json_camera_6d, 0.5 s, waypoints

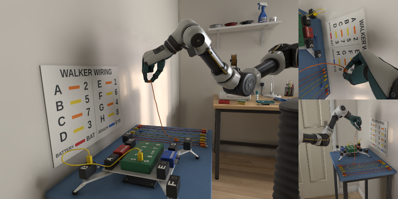R 1 -80 692, -19 74 65, -95 2 -31, 1, tips 15 35 124, 16 59 126, 7 45 64, -10 43 57, -22 41 52. Base. Camera 324, -4 -99 -16
{"arm": {"position": [0.001, -0.080, 0.692], "rotation": [0.240, 0.673, -0.699, -0.951, 0.020, -0.308], "gripper": 0.001, "thumb": [0.015, 0.035, 0.124], "index": [0.016, 0.059, 0.126], "middle": [0.007, 0.045, 0.064], "ring": [-0.010, 0.043, 0.057], "little": [-0.022, 0.041, 0.052]}, "base": [0.000, 0.000, 0.000]}

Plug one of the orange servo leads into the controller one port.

{"arm": {"position": [0.004, -0.084, 0.717], "rotation": [0.235, 0.673, -0.702, -0.954, 0.020, -0.300], "gripper": 0.000, "thumb": [0.017, 0.044, 0.121], "index": [0.017, 0.050, 0.123], "middle": [0.006, 0.045, 0.064], "ring": [-0.010, 0.043, 0.057], "little": [-0.022, 0.041, 0.052]}, "base": [0.008, 0.008, 0.012]}
